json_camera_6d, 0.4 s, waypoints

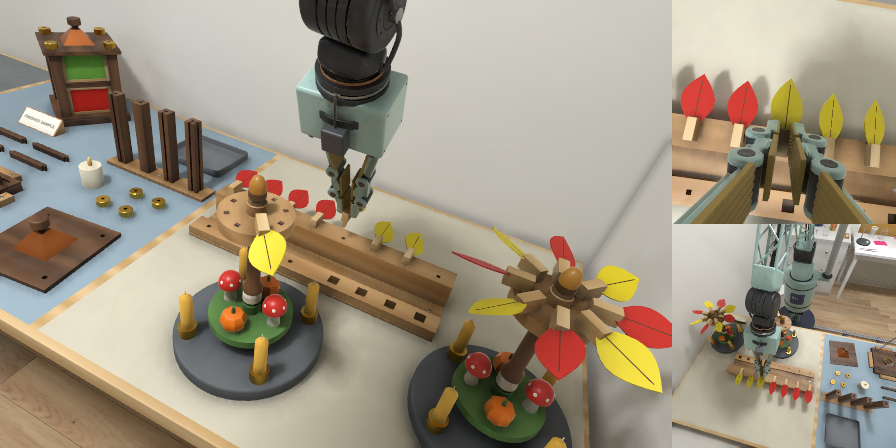R 24 -39 728, 2 56 83, 90 35 -25, 11. Camera 512, 15 -80 -58
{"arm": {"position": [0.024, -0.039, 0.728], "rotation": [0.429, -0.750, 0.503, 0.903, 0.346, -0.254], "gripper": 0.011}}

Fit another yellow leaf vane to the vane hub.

{"arm": {"position": [-0.013, -0.069, 0.663], "rotation": [-0.004, -0.849, 0.528, 0.987, 0.082, 0.139], "gripper": 0.000}}
